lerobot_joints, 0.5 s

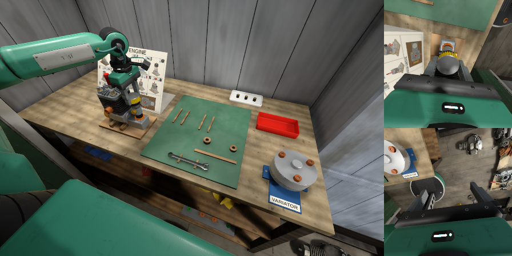R joints 150 83 -128 124 -72 104 -139, 397 -423 254, 0 0 -100, 0 -100 0, 110. L joints 119 72 -114 106 -81 91 -58, 523 448 175, 0 -1 -100, -100 -1 0, 51. Torso joints 577. Base. Head 22 46. Camera 128 30 548, 64 26 -73, 37 -93 0
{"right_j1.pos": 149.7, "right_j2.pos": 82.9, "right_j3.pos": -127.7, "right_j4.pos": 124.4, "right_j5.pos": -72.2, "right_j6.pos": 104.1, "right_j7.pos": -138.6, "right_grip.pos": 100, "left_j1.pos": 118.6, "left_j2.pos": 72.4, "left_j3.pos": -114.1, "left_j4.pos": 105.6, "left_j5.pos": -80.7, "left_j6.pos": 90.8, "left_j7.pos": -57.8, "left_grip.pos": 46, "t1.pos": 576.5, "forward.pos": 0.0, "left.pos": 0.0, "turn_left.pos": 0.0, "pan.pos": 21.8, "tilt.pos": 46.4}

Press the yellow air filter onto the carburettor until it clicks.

{"right_j1.pos": 149.7, "right_j2.pos": 82.9, "right_j3.pos": -127.7, "right_j4.pos": 124.4, "right_j5.pos": -72.2, "right_j6.pos": 104.1, "right_j7.pos": -138.6, "right_grip.pos": 100, "left_j1.pos": 117.3, "left_j2.pos": 72.5, "left_j3.pos": -114.4, "left_j4.pos": 105.9, "left_j5.pos": -81.9, "left_j6.pos": 89.2, "left_j7.pos": -58.1, "left_grip.pos": 37, "t1.pos": 576.5, "forward.pos": 0.0, "left.pos": 0.0, "turn_left.pos": 0.0, "pan.pos": 21.7, "tilt.pos": 46.4}
